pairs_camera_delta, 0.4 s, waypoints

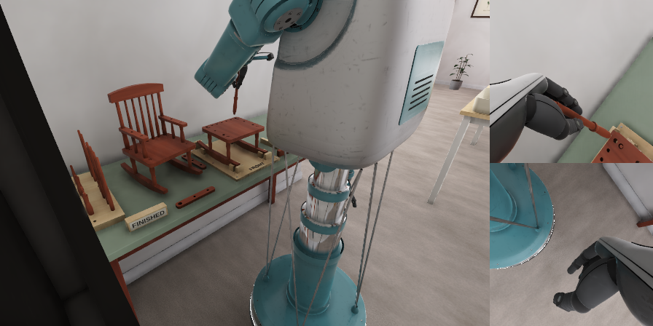R 450 187 1136, 50 87 -2, -56 34 76, 24, tips 15 19 124, 16 74 126, 6 43 74. L -33 -329 1099, -12 79 60, 47 58 -67, 1, tips 15 -38 124, 24 -57 125, 6 -52 125. Base. Camera 1260, 0 -87 -49

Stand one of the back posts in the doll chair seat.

R: position x=+0 y=+0 z=+0 grip=+1 thumb thumb_x=+0 thumb_y=+0 thumb_z=+1 index index_x=+0 index_y=+0 index_z=+0 middle middle_x=+0 middle_y=+0 middle_z=+1 | L: position x=+7 y=+15 z=-3 rotation rx=+2.2 ry=-0.7 rz=+1.3 grip=-1 thumb thumb_x=+2 thumb_y=-7 thumb_z=-2 index index_x=-1 index_y=+7 index_z=-2 middle middle_x=+0 middle_y=+0 middle_z=+0 | base forward=+0 left=+0 turn_left=+0.0
